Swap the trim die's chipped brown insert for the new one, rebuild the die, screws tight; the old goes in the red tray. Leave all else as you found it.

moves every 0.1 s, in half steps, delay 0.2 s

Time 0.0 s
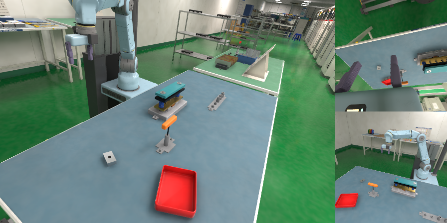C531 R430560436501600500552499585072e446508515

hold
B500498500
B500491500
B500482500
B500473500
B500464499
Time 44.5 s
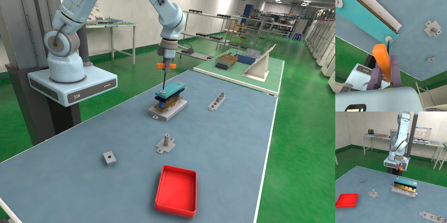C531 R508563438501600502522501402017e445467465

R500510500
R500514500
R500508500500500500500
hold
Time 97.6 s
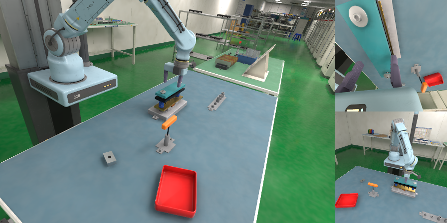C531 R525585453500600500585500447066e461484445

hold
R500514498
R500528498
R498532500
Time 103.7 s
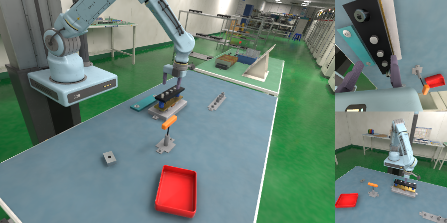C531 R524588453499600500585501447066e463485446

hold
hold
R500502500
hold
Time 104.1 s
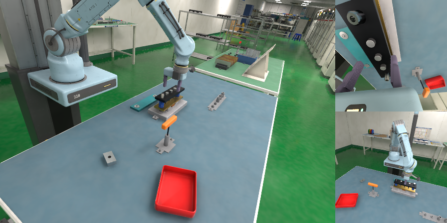C531 R525590453500600500585500447066e464486446

hold
hold
R500512500
R500526500
R498530502
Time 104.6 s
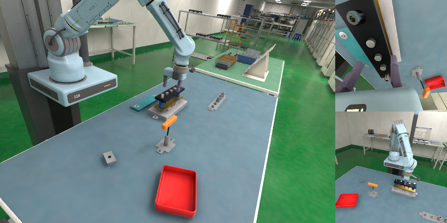C531 R525590453500600500585500447066e464486446

R496522502500500500460
R496512502500500500460
R498504500500500500460
R500500500500500500460
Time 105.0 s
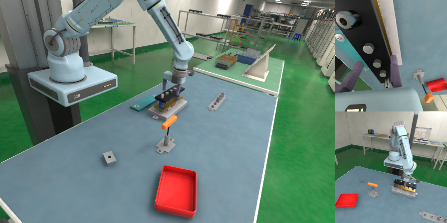C531 R524596453500600500585500447064e466489446

R500500500500500500490
R498500500500500500490
R498500500500500500490
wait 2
R500488500
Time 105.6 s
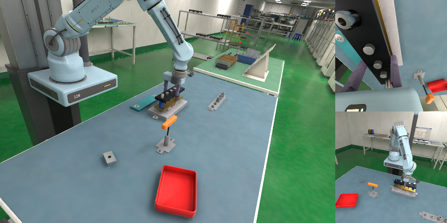C531 R524596453500600500585500447056e466489446

R500472500
R500440500e473472493
R498412502
R499394510
R501396528
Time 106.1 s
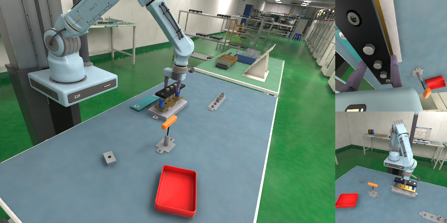C531 R524589453500600499585500447056e464486446

R498426555
R497466579
R497502595
R495526597
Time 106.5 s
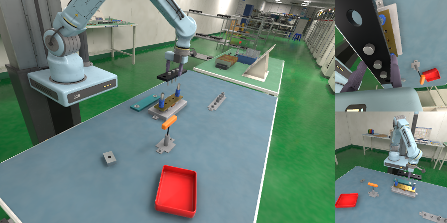C531 R524572461500600499585500447056e456477450

R494542593
R496548591e534528538
R496554589e536534538
R495556585502498500500e533536545
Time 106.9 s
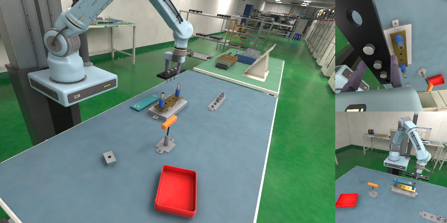C531 R523580481500600499585499447056e460479461

R493558583e532538551
R495556579
R497550563502500502500
R497542543
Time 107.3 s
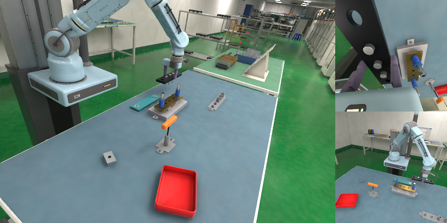C531 R523594500501600499585499447056e468487471

R496538523
R499536510
R498538502
R498538500
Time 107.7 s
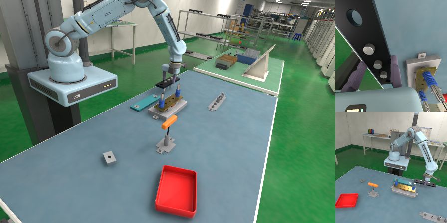C531 R522605508501600499585499447056e473495479

R498538500
R498538500
R500528500
R498518500
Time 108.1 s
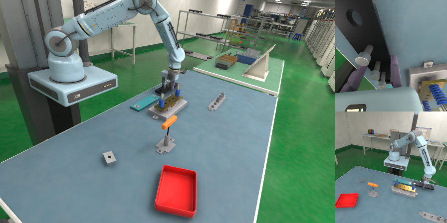C531 R522614508501600500585499447056e476501481

hold
R498502498
hold
hold
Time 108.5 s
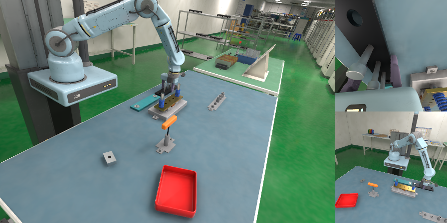C531 R522618508500600500585500447056e478504481

hold
R500494500
hold
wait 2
R500494500500500500500
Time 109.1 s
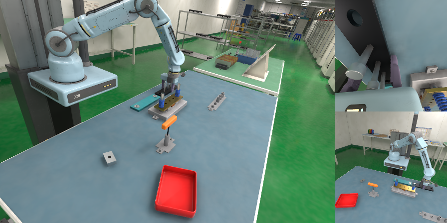C531 R523618508501600500585499447056e478504481

hold
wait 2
R500500500500500500510
hold
hold
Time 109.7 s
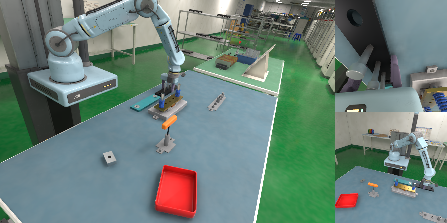C531 R523618508501600500585499447056e478504482

hold
hold
R500492498500500502500
R504478496
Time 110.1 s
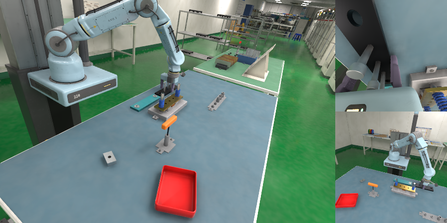C531 R523618508501600500585499447066e478504482

R504446498
R502416500
R500400496
R501396488e461440474
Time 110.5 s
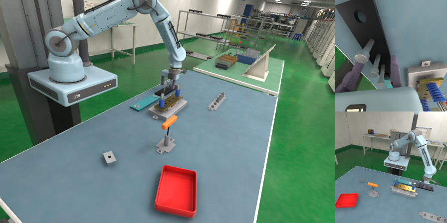C531 R523610508500600500585500447066e476500480

R502406464
R503424435
R505446415
R505462403
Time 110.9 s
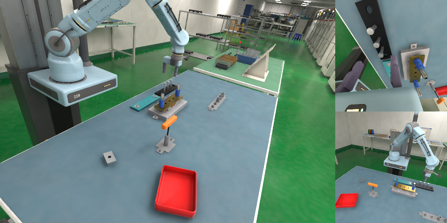C531 R523589502500600500585500447066e468487475

R504474395
R504482395
R504494393e491498437
R506510393
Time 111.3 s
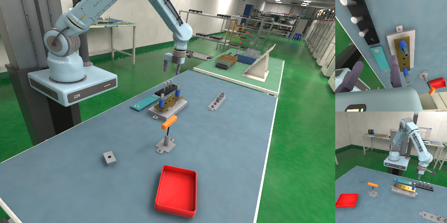C531 R524581481500600500585500448066e462481463

R505534403500500502500
R503556419
R503578441
R502586466
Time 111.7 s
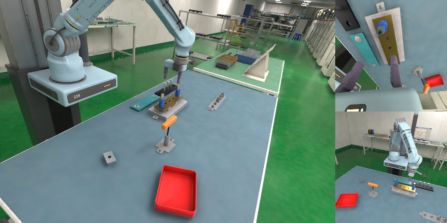C531 R525585459500600500585501448066e462482451

R500570486
R500544496
R498520500
R500508500
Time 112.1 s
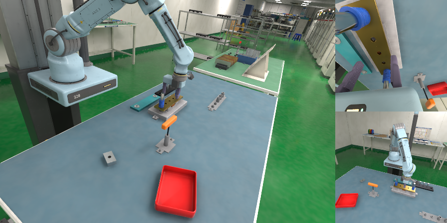C531 R525601453499600500585501448066e468491446

R500502500
hold
R500500500
hold
hold
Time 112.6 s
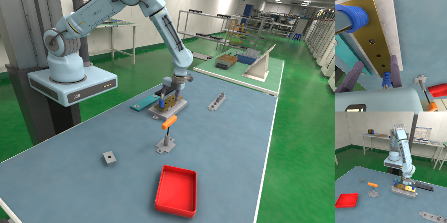C531 R525603453500600500585500448066e469493446

R500512500
R498524502500502500500
R498528502
R496522502500500500460
R496512502500500500460
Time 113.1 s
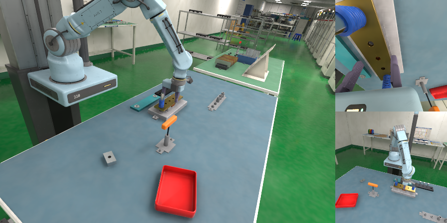C531 R525606453499600500585501447066e471494446

R496502502500500500460
R498500502500500500460
R500500500500500500490
R500500500500500500490
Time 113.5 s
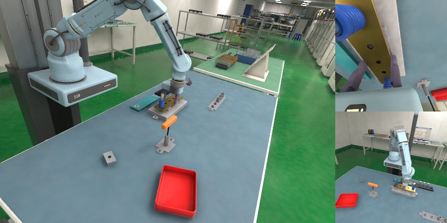C531 R524608453499600500585501447056e472496446

R500500500500500500490
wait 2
R500486500e493492495
R500468500e485482494
R500436500e472464497
R500406500e462450500
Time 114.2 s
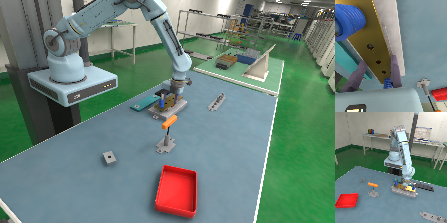C531 R524607453500600500585500447056e471495446

R500388500e454444501
R502392498e456450501
R509420487
R521448471
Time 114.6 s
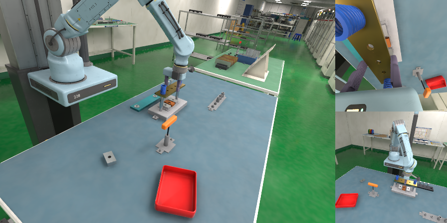C531 R524588453500600500585500447056e464486446

R527490457
R533520450500500500500
R531538452
R529542454
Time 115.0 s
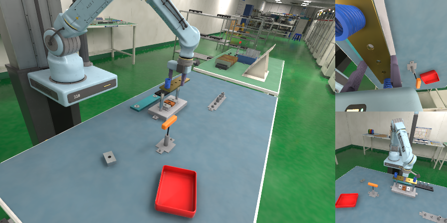C531 R529581446500600500585500447056e461483444

R527544457
R528544459
R526546459
R526548459
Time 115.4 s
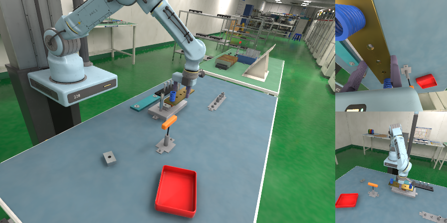C531 R535591436500600500585500447056e467493439

R526550461e525558471
R524550463
R521552468
R517554472
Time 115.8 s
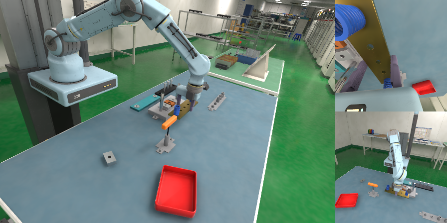C531 R541603428500600500585500447056e473504434

R512550481
R507544487
R502530496
R500516500
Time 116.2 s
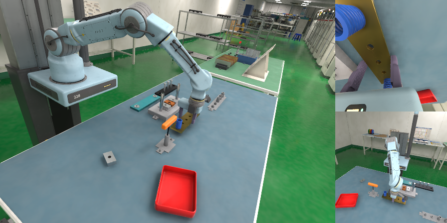C531 R544615422500600500585500447056e478516430

R498506502
hold
hold
R500496500
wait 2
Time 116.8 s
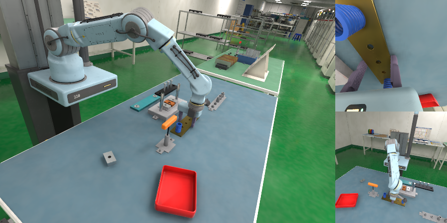C531 R545618422500600500585500447056e479520430

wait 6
R500500500500500500510
hold
hold
hold
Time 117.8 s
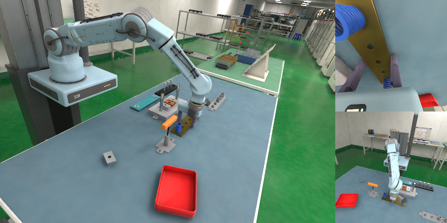C531 R545618422500600500585500447065e479520430

R500496500
R504486498
R504464498
R502436500
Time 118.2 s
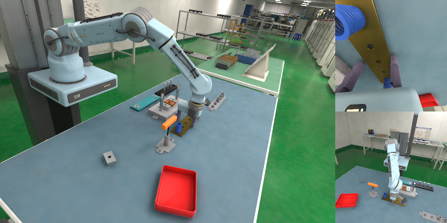C531 R545618422500600500585500447066e479520430

R493420509500500500494
R481420526
R467436548
R455452567
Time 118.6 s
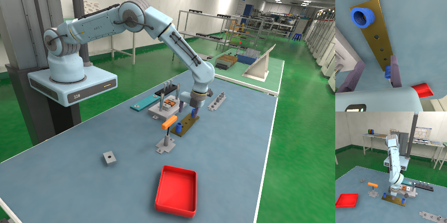C531 R544604423500600500585500447060e476512431

R449470580e470436534
R445480585e472444533
R447492580
R450504574
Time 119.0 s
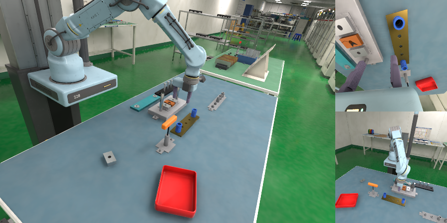C531 R534595438500600500585500447060e470497438

R460524557
R478544533
R490552515
R497540506
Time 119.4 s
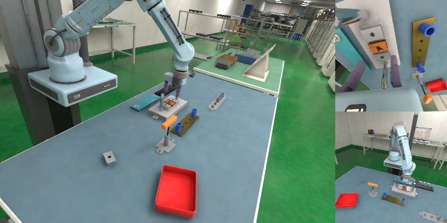C531 R525597452500600500585500447060e467489445

R498524502
R500512500
hold
R500502500
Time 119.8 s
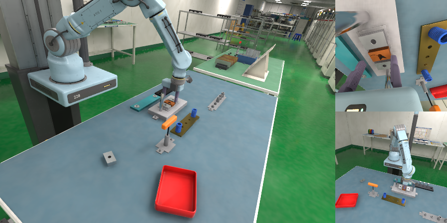C531 R524605453500600500585500447060e470493447

hold
hold
hold
R500512500
R500524498
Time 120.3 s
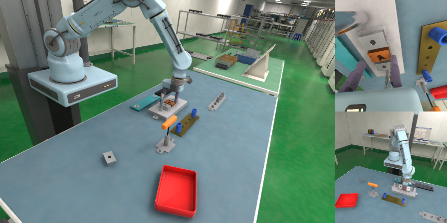C531 R524606453500600500585500447060e470494447

R498528500
R498520502500500500460
R496512502500500500460
R498504500500500500460
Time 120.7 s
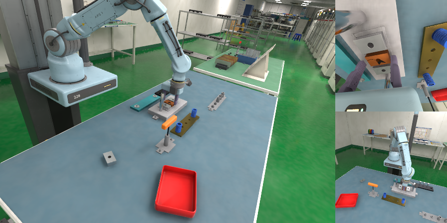C531 R524609453500600500585500447060e472496447

R498500500500500500460
R500500500500500500490
R500500500500500500490
R500500500500500500490
